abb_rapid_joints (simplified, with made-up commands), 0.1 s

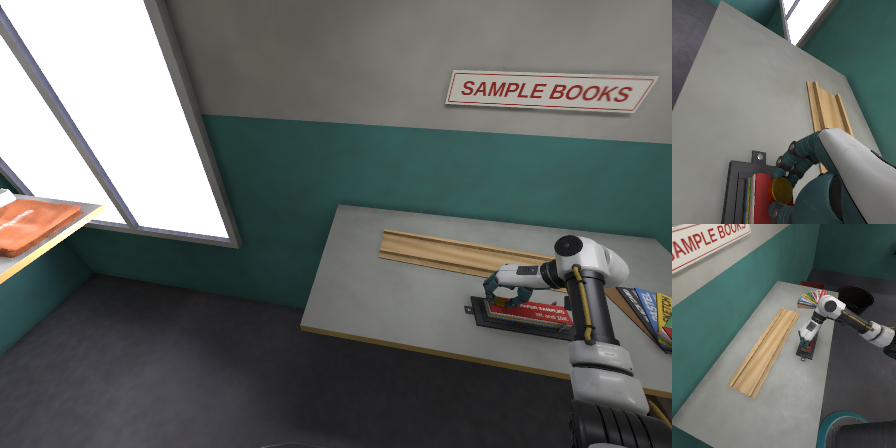R joints 35 29 72 58 -93 -63, 534 -357 62, 0 -1 -100, 49 87 -1, 18, tips 12 31 124, 25 64 125, 5 63 125, -9 41 57, -22 41 52. Torso joints 409. Base. Camera 80 7 662, 76 11 -64, 14 -99 0
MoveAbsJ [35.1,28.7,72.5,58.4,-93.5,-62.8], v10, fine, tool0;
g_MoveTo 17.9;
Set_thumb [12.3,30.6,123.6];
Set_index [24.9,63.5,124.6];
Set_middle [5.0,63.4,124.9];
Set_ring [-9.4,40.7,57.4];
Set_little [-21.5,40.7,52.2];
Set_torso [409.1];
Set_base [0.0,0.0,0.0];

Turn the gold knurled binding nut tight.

MoveAbsJ [26.6,29.6,84.4,52.6,-83.3,-40.5], v500, fine, tool0;
g_MoveTo 3.4;
Set_thumb [20.4,62.6,109.6];
Set_index [21.9,49.1,119.2];
Set_middle [5.4,47.4,117.3];
Set_ring [-10.4,41.6,56.5];
Set_little [-21.5,41.7,51.4];
Set_base [0.0,0.1,0.0];
